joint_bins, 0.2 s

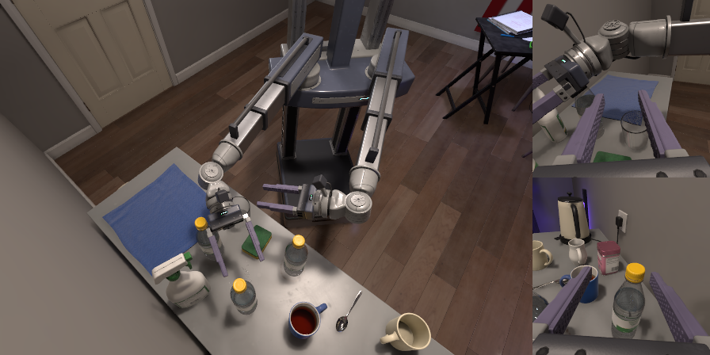R joints 32 124 124 70 -52 102, 816 -442 226, 91 31 -27, 32 -95 0, 80. L joints -26 169 182 79 -85 91, 645 -376 245, -34 -92 -19, -94 35 0, 46. Torso joints 602. Camera 1026 -389 868, -58 3 -81, 8 100 -2

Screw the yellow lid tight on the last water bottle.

137 131 131 154 99 109 166 124 131 131 124 137 130 254 128
